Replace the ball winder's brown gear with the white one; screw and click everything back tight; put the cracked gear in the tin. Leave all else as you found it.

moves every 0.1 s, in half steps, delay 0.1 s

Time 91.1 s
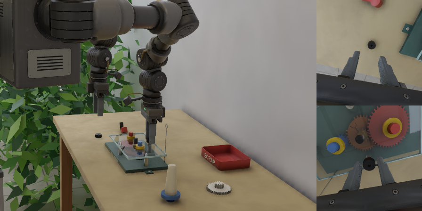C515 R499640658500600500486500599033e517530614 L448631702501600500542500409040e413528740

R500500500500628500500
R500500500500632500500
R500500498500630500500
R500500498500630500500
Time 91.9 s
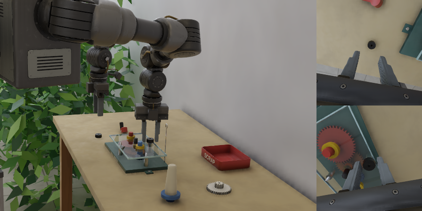C515 R500640658500600500600500494033e521545608 L448631702501600500542500409040e413528740

R500500500500632500500e501514496
R500500500500630500500e500498502
R500498500500628498500e500496502
R498500500500628500500e500498500
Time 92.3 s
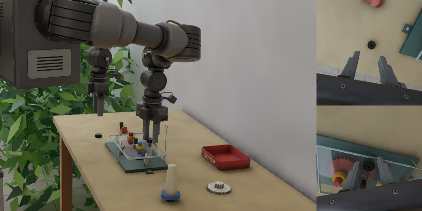C515 R500640658500600500558500419033e521546607 L449631702501600500542500409040e413528740

R498500500500630500500e500502498
R500500500500632500500e500500500
R500500498500632500500e500498502
R500500500500632500500e500500500
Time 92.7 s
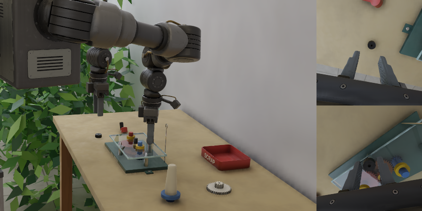C515 R500640658500600500485500401033e521547607 L448631702501600500542500409040e413528740

R500500500500632500500e500498500
R500500500500632500500e500504498
R500498500500630500500e500500500
R500500498500630500500e500498502
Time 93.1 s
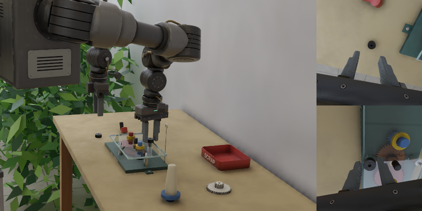C515 R500640658500600500408500460033e521547607 L448631702501600500542500409040e413528740

R500500500500630500500e500500500
R498500500500632500500e497500504
R498500500500632500500
R500500500500604500467
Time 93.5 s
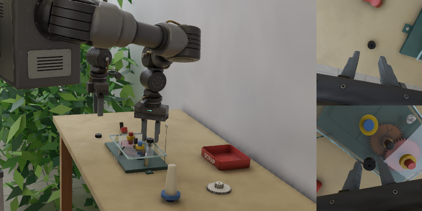C515 R499640658500600500411500547033e521547607 L448631702501600500542500409040e413528740

R502500498500556500500
hold
hold
R500500498500474500500e501486504
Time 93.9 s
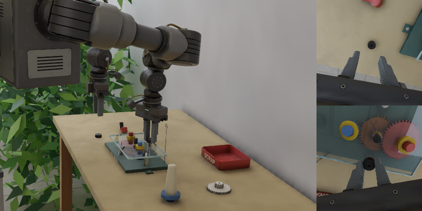C515 R500640658500600500426500567023e521549606 L448631702501600500542500409040e413528740

R500500498500426500500
R500500498500388500500
R500500498500370500500
R500500498500368500500e496464516
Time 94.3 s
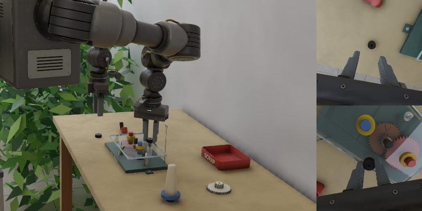C515 R499640658500600500402500521023e521546608 L448631702501600500542500409040e413528740

R500500498500368500500
R500500498500370500500
R500500498500370500500e492462517
R502500498498368500500
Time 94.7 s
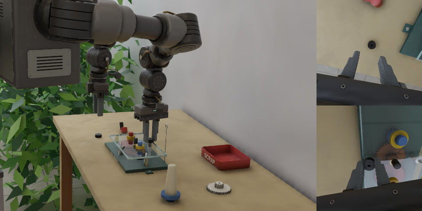C515 R499640658500600500430500428023e520537611 L448631702501600500542500409040e413528740

R502500498498370500500
R502500498498370500500e490478511
R502500498500368500500e495486507
R502500498500370500500e497494506
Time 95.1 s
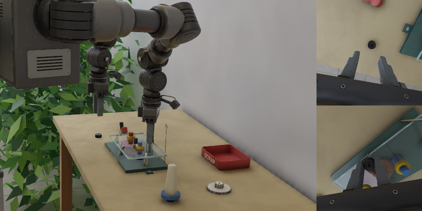C515 R499640658500600500501500400023e518533613 L448631702501600500542500409040e413528740

R502500500500370500500e498496502
R502500500500368500500e500504502
R502500500500370500500e500502500
R502500500500370500500e498496502
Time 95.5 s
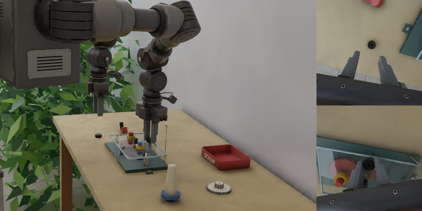C515 R499640658500600500585500447023e518532613 L448631702501600500542500409040e413528740

R502500500500370498500e498496502
R502500500500370498500e500502500
R502500500500370500500e500502500
R500500500500368500500e498498502
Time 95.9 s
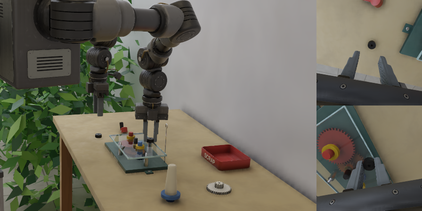C515 R500640658500600500594500533023e518532613 L448631702501600500542500409040e413529740

R500500500500370500500e500502498
R500500500500370500500e500504502
R500500500500370500500e498496502
R500500500500370500500
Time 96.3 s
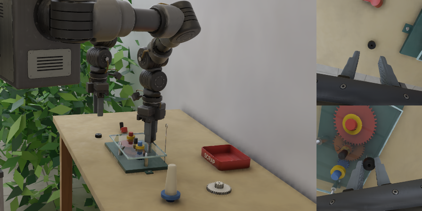C515 R500640658500600500544500590023e518532613 L448631702500600500542500409040e413528740

R500500500500370500500
R500500500500394500500
R500500500500442500500
hold
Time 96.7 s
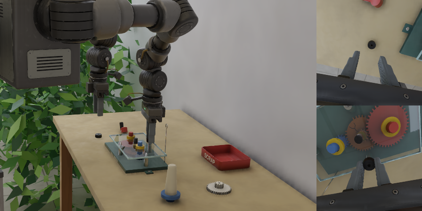C515 R500640658500600500466500594023e515527616 L448631702501600500542500409040e413528740

hold
hold
R500500498500500500510
hold
hold
